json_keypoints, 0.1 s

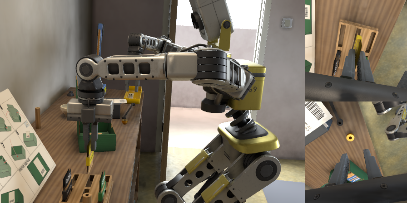R 323 -218 857, 9 24 -97, -94 35 0, 30. L 498 359 838, 0 0 -100, -99 17 0, 6. Base. Camera 503 1254 1203, -18 -95 -26, -98 17 5
{"right": {"points": [312.8, -247.7, 972.8, 346.5, -227.1, 856.8, 299.8, -209.8, 857.0]}, "left": {"points": [497.7, 358.6, 957.9, 484.8, 361.0, 837.9, 510.9, 356.4, 837.9]}, "base": [0.0, 0.0, 0.000]}

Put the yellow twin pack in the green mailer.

{"right": {"points": [312.9, -247.7, 972.7, 346.6, -227.1, 856.7, 299.9, -209.8, 856.9]}, "left": {"points": [492.1, 347.7, 1005.8, 482.1, 348.0, 885.5, 507.7, 340.6, 886.3]}}
